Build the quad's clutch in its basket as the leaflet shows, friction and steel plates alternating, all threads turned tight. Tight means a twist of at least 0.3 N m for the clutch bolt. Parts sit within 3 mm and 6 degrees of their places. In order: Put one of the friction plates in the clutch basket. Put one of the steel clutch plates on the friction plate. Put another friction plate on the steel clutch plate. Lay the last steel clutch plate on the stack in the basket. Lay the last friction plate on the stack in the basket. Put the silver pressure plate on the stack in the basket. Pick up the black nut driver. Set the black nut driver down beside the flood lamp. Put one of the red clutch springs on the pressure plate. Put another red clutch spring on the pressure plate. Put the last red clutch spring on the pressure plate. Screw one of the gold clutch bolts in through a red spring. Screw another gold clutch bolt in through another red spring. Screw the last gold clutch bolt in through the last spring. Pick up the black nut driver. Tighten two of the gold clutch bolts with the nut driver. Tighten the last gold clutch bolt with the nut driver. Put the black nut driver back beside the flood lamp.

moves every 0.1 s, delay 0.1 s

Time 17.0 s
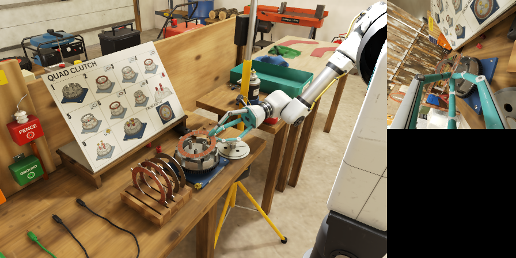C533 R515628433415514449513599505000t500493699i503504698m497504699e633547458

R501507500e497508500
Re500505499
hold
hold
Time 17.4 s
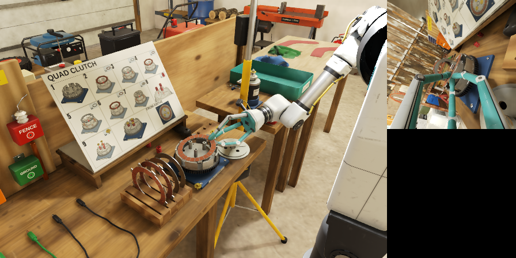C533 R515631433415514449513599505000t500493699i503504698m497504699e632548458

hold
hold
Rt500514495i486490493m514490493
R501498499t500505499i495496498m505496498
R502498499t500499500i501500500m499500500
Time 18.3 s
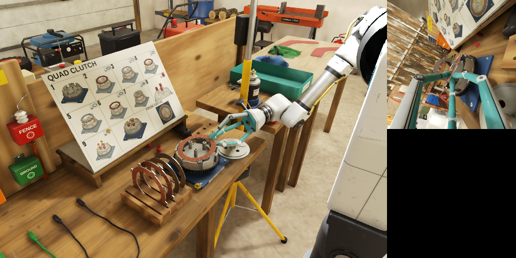C533 R516630433415514449513599505005t500490700i506506699m494506699e634548457

R512492505501499500500
R508486501503499497500t500499500i502501500m498501500
R501480495506499494500i502500501m497500501
R490475485512499489500i502500501
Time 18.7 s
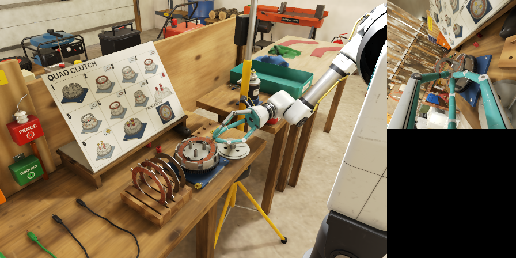C533 R519627435416517449516598508010t500488699i509507699m491507699e638545456

R482472477516498485500
R478474475518497483500i501500500
R479478478517497483500m499500500
R481482481516497484500
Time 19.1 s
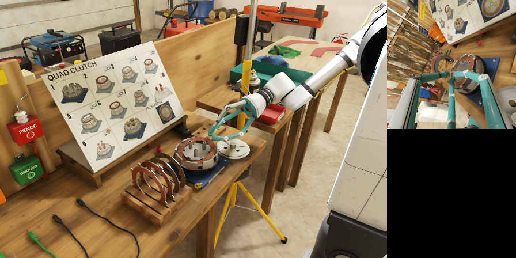C533 R514622428421537451529593523011t500488699i510507699m490507700e643540454

R481483482515497486500
R481484481515497486500
R482486481515497485500
R482488482515496484500
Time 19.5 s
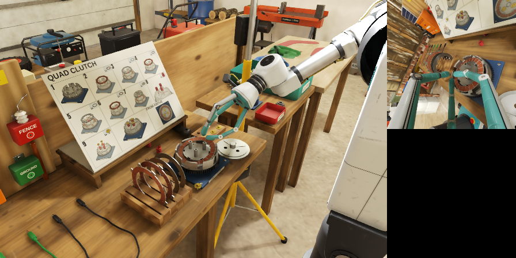C533 R508617422431558457543581540012t500488699i510507699m489507700e640539456

R482490484515496483500
R481490484515496482500
R476488479519495478500e432485525
R469485473523493473500e400483526
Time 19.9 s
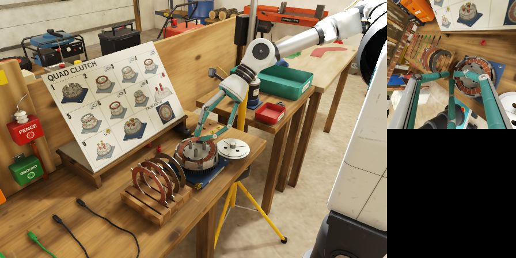C533 R503615417445576465554564554012t500488699i510507699m489507700e626537462

R461483468527491469500e370484521
R457483465527491467500e354483508
R457484463525491469500e352488490
R460488462521492472500e368490478
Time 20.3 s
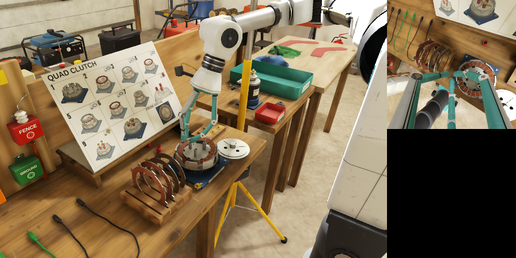C533 R493613408477596484563527573012t500488699i510507699m489507700e583532466

R466492465517493478500e393494471
R474499471511495484500e422497472
R482503479507497490500
R491505488
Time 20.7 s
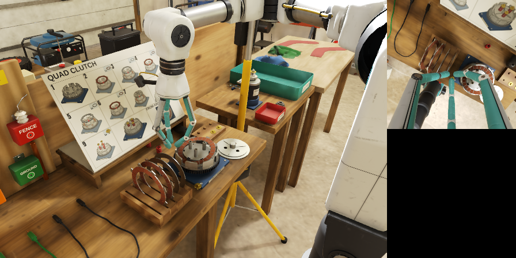C533 R484611400497600498561503579012t500488699i510507699m489507700e557530459

hold
hold
hold
R500499498
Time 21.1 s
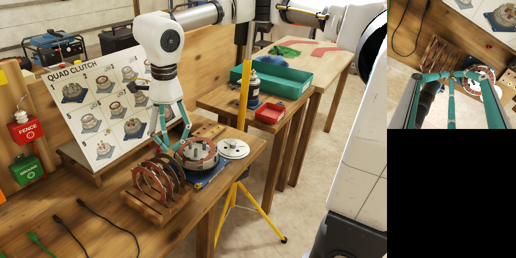C533 R483613399500600500560500580012t500488699i510507699m489507700e550530456

hold
hold
hold
R499499498
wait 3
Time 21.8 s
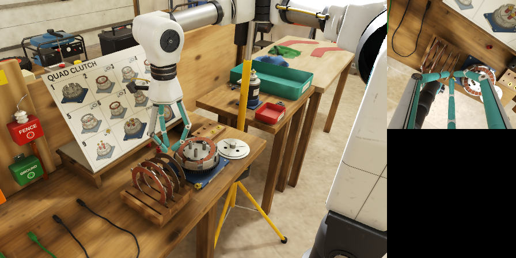C533 R483613399500600500560500580012t500488699i510507699m489507700e550530456

hold
R504489502500499500500t500503500i497498500m504497500
R509481508500497500500t500504500
R520477519500495500500t500504501i497497501m504497500
R531482531500493500500t500504501i497498501m505497500
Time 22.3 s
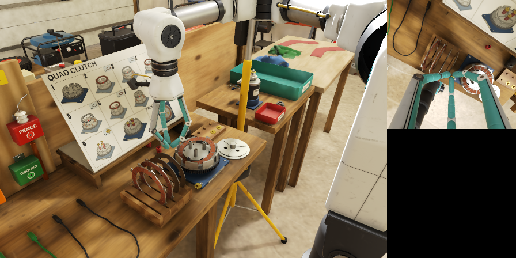C533 R485609401500600500558500581004t500492699i507505699m493504700e553529457

R542494543500491500500t500505500i496497500
R550507551500489500500t500503499i497498499m503499499
R553522554500488500500t500506498i493496497m507496497
R552532552500487499500t500506498i493496497e572513514
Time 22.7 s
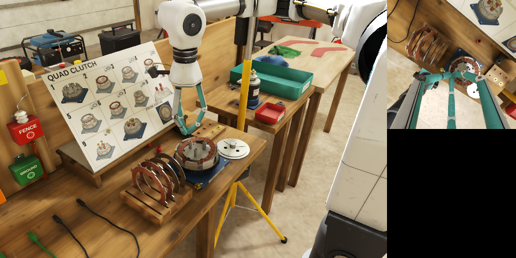C533 R497608414499600499551501586000t500494700i506503700m495503700e567529463

R545540545500488499500
R536544536501490499500
R525541523501493500500
R515533514501496500500
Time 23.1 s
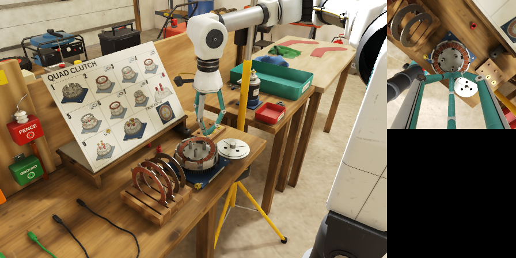C533 R511622429500600499539500592000t500495700i505503700m495503700e590534467

R507521506
hold
hold
hold
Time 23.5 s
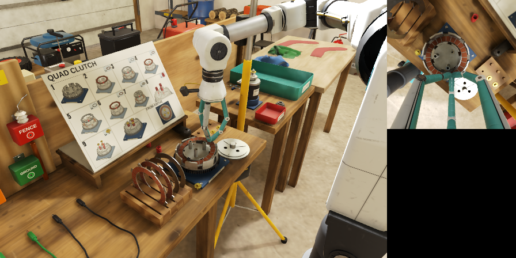C533 R513628431500600500537500593000t500495700i505503700m495503700e592536467

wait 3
R501500498
R501502499
R501503499
R501504499
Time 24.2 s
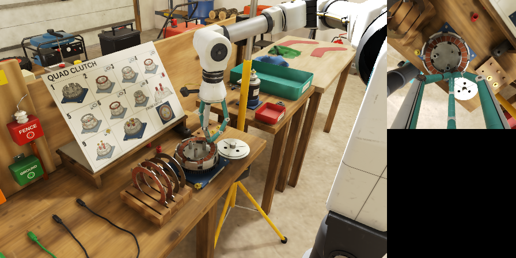C533 R513628431500600500537500593000t500495700i505503700m495503700e592537467

R501505499
R501505499t500504498m506497497
R501505499
hold
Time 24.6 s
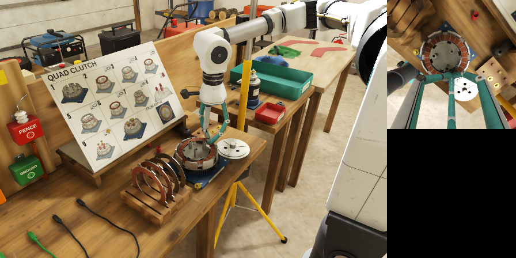C533 R513630431500600500537500593000t500495699i505503700m495503699e592538467

hold
R500499498
hold
hold
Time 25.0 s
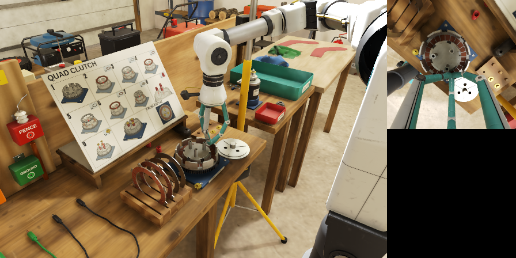C533 R514631431500600500537500593000t500495699i505503700m495503699e592538467

R500497498
R500489498
R499478498m506497498
R496464494500502500500t500501499i496498498m503498499
R490454488500503500500t500496499i502501499m497502499e492481500
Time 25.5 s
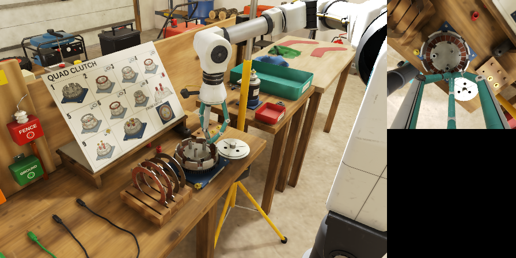C533 R513629431500600500537500593000t500495699i505503700m495503699e592537467

R479451476500506500500t500493500i505503500m494504500
R469452465500508500500i505503500
R459459455500511500500
R453466450500512500500
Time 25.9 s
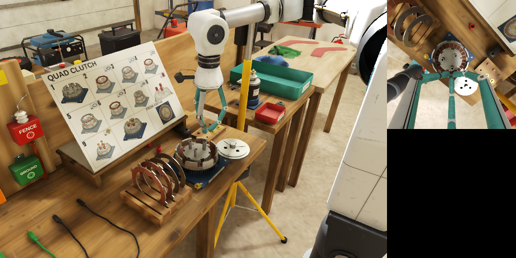C533 R508615426500600500542500591010t500488699i509506699m490506699e586531467

R451477446500512499500m500499500
R451486446500512500500
R456500451500510500500e440499479
R463511458500508500500
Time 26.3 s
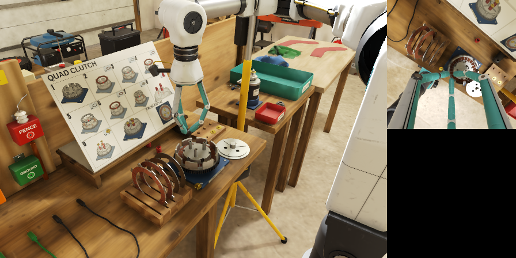C533 R493606410500600500554500584012t500487699i511506699m489506699e564528462

R475518471500505501500
R485520482500503501500
R494514491
hold
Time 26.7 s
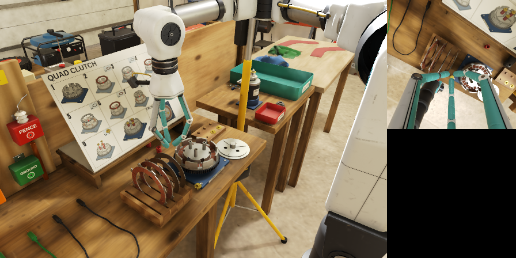C533 R483610399501600500560500580012t500487699i511506699m490506699e551529456

R500502497
hold
hold
hold
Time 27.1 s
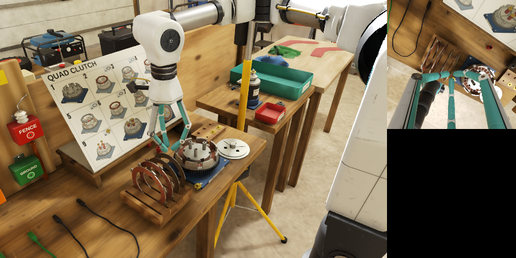C533 R483612399500600500560500580012t500487699i511506699m490506699e550531456

R500507499
R500515500
R500522500
R500522500
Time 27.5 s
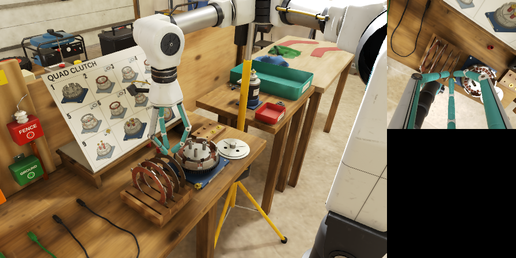C533 R483616399500600500560500580012t500487699i511506699m490506699e550532456

R500515499
R500508499
hold
hold
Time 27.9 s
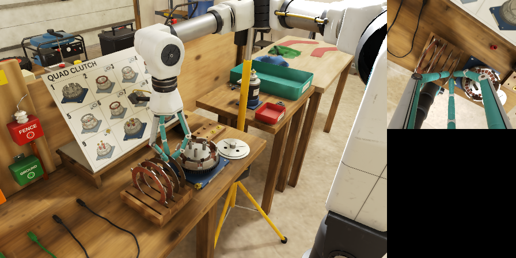C533 R483620399500600500560500580012t500487699i511506699m490506699e550535456

hold
Rt500504500i496498500m504498500
hold
Rt500504500i496498500m504498500
Rt500504500i496498500m504497500
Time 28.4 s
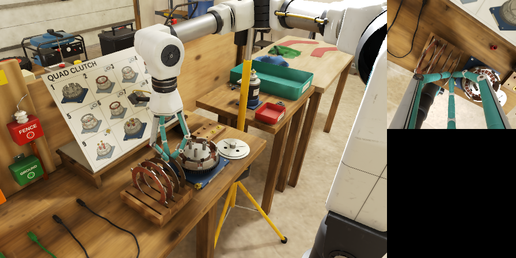C533 R483620399500600500560500580003t500491699i507504699m494504700e550535456

Rt500499500i496497500m504497500
Rt500499500i496497500m500499500
Rt500507497i493495496m507496496
Rt500514495i486492492m515492492
Rt500518493i481489489m521488489
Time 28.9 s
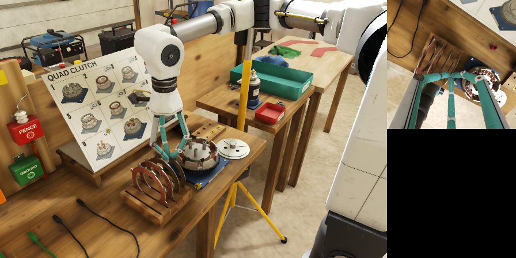C533 R483620399500600500560500580000t500492699i504503699m495503699e550535456

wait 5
R501499499
hold
hold
Re502505501
Re504519501
Re507533501
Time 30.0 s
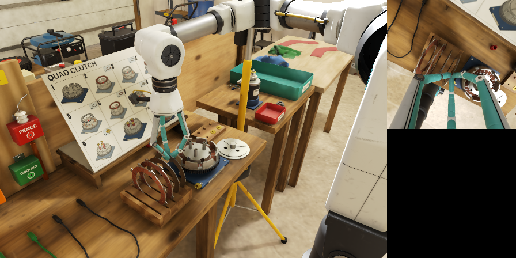C533 R483620399500600500560500580000t500493698i504503698m496503699e550535456

Re507542499
Ri482489491e507545497
Re506546494
Re506547492
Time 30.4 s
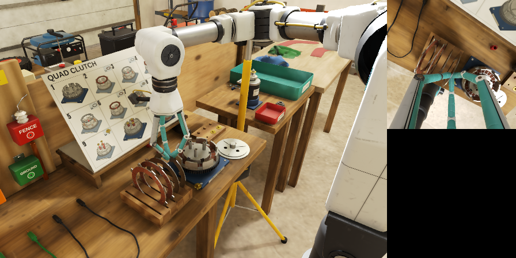C533 R483620399500600499560501580000t500493698i504503698m496503699e552549455

R501497499e504541491
R501489499e502521495
R500479499e499501499
R500466498e495490500
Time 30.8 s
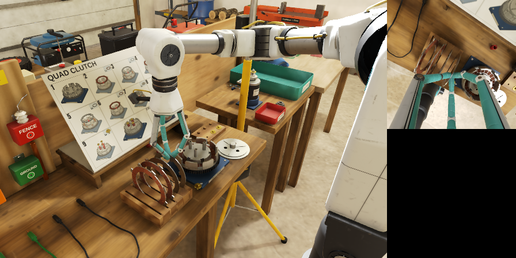C533 R483619399500600499560501580000t500493698i504503698m496503699e553558453

R500459498e495488501
R503462501500501501500
R506471505500503504500
R511485511499507510500
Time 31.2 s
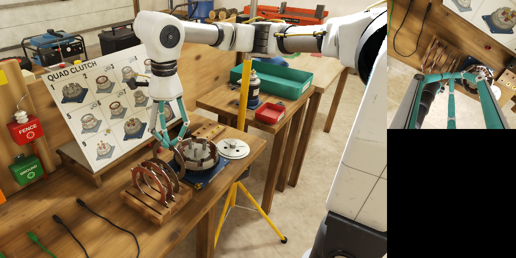C533 R483608399499600499560501580000t500493698i504503698m496503699e552555454

R515497516498510516500
R518506520496514523500
R520510522494517528500
R520512522492519531500
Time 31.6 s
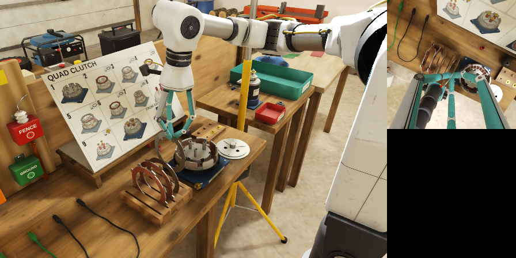C533 R486607405481598498568515572000t500493698i504503698m496503699e571557461

R521512521490519532500
R521512519488518532500
R520512517487517533500
R521512516486516533500
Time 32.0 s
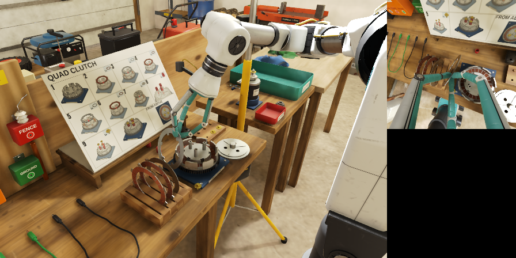C533 R489610411452588495571542557000t500493698i504503698m496503699e597559463

R520512515485514532500
R520511514485512530500
R519510512485510527500
R517508508487508523500
